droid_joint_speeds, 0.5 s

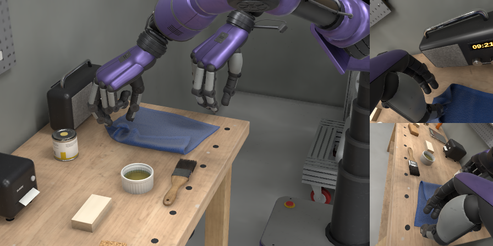R joints 101 -13 -92 98 64 -64 60, 465 380 94, 0 0 -100, 53 85 0, 29, tips 26 54 218, 42 110 219, 11 110 220, -17 71 115, -38 68 104. L joints -36 127 26 118 65 -62 104, 735 551 76, 1 -1 -100, -79 -62 -1, 44, tips 26 -47 217, 41 -117 219, 11 -117 219, -17 -70 116, -37 -68 104. Torso joints 415. Camera -31 2022 940, 31 -82 -48, -94 -35 0

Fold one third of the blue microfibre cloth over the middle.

[0.00, 0.00, 0.00, 0.00, 0.00, 0.00, 0.00, 0.82, 0.000, 0.000, 0.000, 0.000, 0.000, 0.000, 0.000, 0.000, 0.000, 0.000, 0.000, 0.000, 0.000, 0.000, 0.000, -0.12, 0.09, 0.02, -0.02, 0.00, -0.09, 0.28, 0.74, 0.000, 0.000, 0.000, 0.000, 0.000, 0.000, 0.000, 0.000, 0.000, 0.000, 0.000, 0.000, 0.000, 0.000, 0.000, 0.000]
